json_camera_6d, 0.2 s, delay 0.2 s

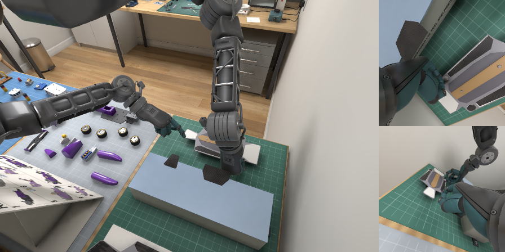R -81 31 743, 19 72 67, 87 18 -45, 0, tips 33 78 95, 29 110 121, 6 40 64, -10 38 58. L 163 107 680, 56 4 83, 19 -98 -8, 0, tips 17 -40 107, 19 -52 108, 6 -43 71, -10 -40 63. Base. Camera 1470, -2 -67 -74
{"right": {"position": [-0.081, 0.031, 0.743], "rotation": [0.447, -0.669, 0.594, 0.874, 0.183, -0.451], "gripper": 0.000, "thumb": [0.033, 0.078, 0.095], "index": [0.029, 0.110, 0.121], "middle": [0.006, 0.040, 0.064], "ring": [-0.010, 0.038, 0.058]}, "left": {"position": [0.163, 0.107, 0.680], "rotation": [-0.806, -0.205, 0.556, 0.191, -0.978, -0.085], "gripper": 0.000, "thumb": [0.017, -0.040, 0.107], "index": [0.019, -0.052, 0.108], "middle": [0.006, -0.043, 0.071], "ring": [-0.010, -0.040, 0.063]}, "base": [0.000, 0.000, 0.000]}

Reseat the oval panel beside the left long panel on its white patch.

{"right": {"position": [-0.081, 0.031, 0.743], "rotation": [0.447, -0.669, 0.594, 0.874, 0.183, -0.451], "gripper": 0.000, "thumb": [0.033, 0.078, 0.094], "index": [0.029, 0.110, 0.121], "middle": [0.006, 0.040, 0.064], "ring": [-0.010, 0.038, 0.058]}, "left": {"position": [0.162, 0.108, 0.680], "rotation": [-0.814, -0.176, 0.554, 0.215, -0.977, 0.005], "gripper": 0.000, "thumb": [0.017, -0.037, 0.106], "index": [0.018, -0.057, 0.108], "middle": [0.006, -0.043, 0.072], "ring": [-0.010, -0.040, 0.063]}, "base": [0.000, 0.000, 0.000]}
